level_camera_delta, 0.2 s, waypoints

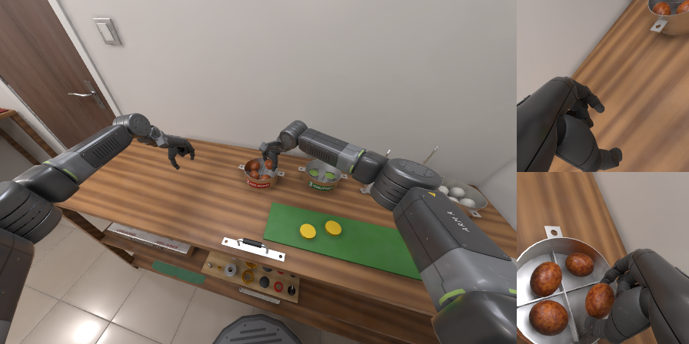R 51 480 564, 0 100 0, -49 0 87, 29, tips 15 16 124, 15 76 125, 6 45 67, -10 42 59, -22 41 53. L -291 442 532, 0 100 0, -57 0 -82, 35, tips 15 -12 124, 15 -81 125, 6 -43 74, -10 -40 66, -21 -39 60. Base. Head -6 39. Camera 539, 0 68 73, 100 -1 0

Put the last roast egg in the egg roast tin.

R499524499501501500485t501506499i501494499m500500500r500500500l501499501 L500500500500500500501t500500500i500500500m500500499r500500500l499500499 B500501500 E500500
